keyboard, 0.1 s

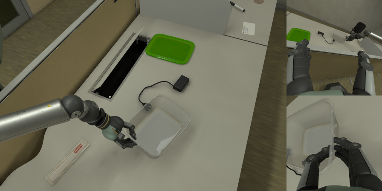R -71 811 358, 59 80 -10, -56 32 -76, 0, tips 0 -9 144, 23 5 146, 0 6 146, -23 7 146. L -362 534 1006, 70 29 -65, -56 -35 -75, 126, tips 0 76 145, 23 -74 147, 0 -74 147, -23 -74 147. Camera 910, -2 81 58, 100 3 0

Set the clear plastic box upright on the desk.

R> f8 s3 k1 q1
